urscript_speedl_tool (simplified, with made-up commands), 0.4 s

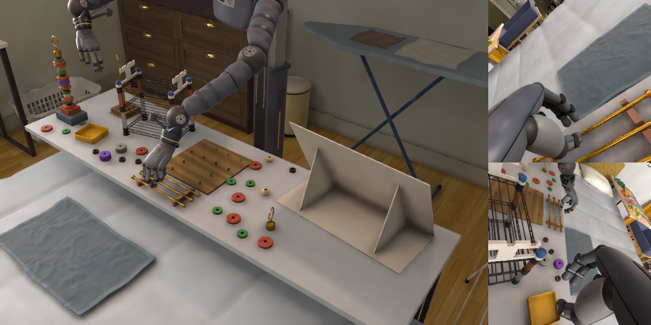R -546 707 1658, 0 100 0, 41 0 -91, 27, tips 15 26 124, 24 68 125, 6 68 125, -10 40 66, -21 39 60. L -282 925 1240, 0 100 1, 62 0 78, 15, tips 15 -32 125, 23 -62 125, 6 -62 125, -10 -41 66, -21 -39 60. Base. Camera 982, 0 57 82, 100 0 0

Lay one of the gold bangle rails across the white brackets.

right: speedl(in_tool([0.000, 0.000, 0.000, 0.00, 0.00, 0.00]), a=5)
right: rq_move(182)
right: set_thumb([0.000, 0.000, 0.000])
right: set_index([0.000, 0.000, 0.000])
right: set_middle([0.000, 0.000, 0.000])
right: set_ring([0.000, 0.000, 0.000])
right: set_little([0.000, 0.000, 0.000])
left: speedl(in_tool([0.000, 0.000, 0.034, 0.02, -0.01, 0.00]), a=5)
left: rq_move(217)
left: set_thumb([0.000, 0.000, 0.000])
left: set_index([0.000, 0.000, 0.000])
left: set_middle([0.000, 0.000, 0.000])
left: set_ring([0.000, 0.000, 0.000])
left: set_little([0.000, 0.000, 0.000])
set_base([0.000, 0.000, 0.000])
